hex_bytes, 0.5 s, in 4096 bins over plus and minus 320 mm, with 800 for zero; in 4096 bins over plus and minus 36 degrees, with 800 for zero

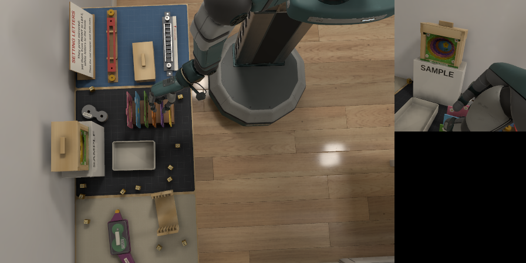R -119 1185 217, -21 81 -55, -98 -21 7, 6, tips 15 32 124, 15 61 126, 6 43 74. Base. Camera 1398, 1 99 12, 100 -1 0

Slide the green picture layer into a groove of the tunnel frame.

7978C291C87B8A3A42F0D800800800800800800800800800800800800
